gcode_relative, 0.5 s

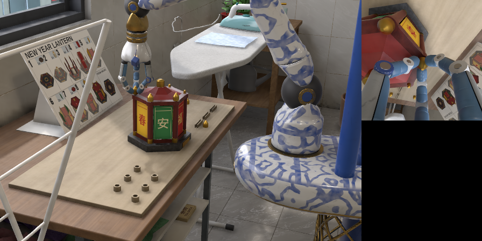R 542 -31 185, 4 -7 -100, 95 -32 6, 11, tips 0 -13 146, 13 7 146, -12 7 146. Base. Camera 187 1442 671, 14 -92 -36, -99 -16 3

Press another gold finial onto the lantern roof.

G91 G1 X-0.4 Y-0.3 Z-10.7 A0.0 B0.0 C0.0 S12.2
